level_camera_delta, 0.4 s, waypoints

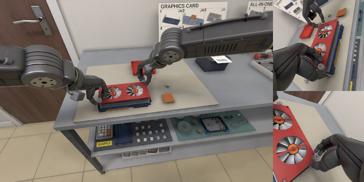R 34 320 385, 1 100 -3, -57 3 82, 22, tips 13 22 105, 20 57 105, 5 56 105, -9 33 55, -18 33 47. L -132 319 279, -2 100 -2, -54 -3 -84, 23, tips 12 -22 104, 20 -57 106, 5 -57 106, -8 -34 55, -18 -33 48. Base. Camera 386, 0 70 71, 100 0 0

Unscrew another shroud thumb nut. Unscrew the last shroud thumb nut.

R498500503503622500495t500505500i500496500m500497500r500500500l501499503 L499501503501621497495t500496500i500504500m500504500r500500500l500500502 B500500500
